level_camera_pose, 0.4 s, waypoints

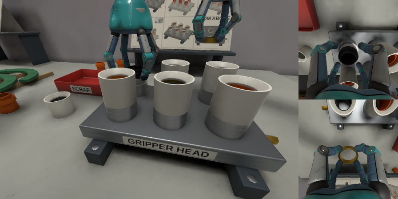R 157 17 348, -1 100 1, -55 -1 84, 43, tips 0 -28 122, 28 0 123, 0 28 123, -28 0 123. L -33 83 271, 1 100 0, 84 -1 55, 66, tips 0 40 123, 40 0 123, 0 -40 124, -40 0 123. Base. Head 10 31. Camera 200, 0 52 86, 100 0 0
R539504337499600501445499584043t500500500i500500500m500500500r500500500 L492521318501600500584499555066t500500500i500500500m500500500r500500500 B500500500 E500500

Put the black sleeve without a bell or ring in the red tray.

R539504337499600501445499584028t500515494i477500489m500478490r524500489 L492520318501600500584499555056t500492500i492500500m500509500r508500500 E501499
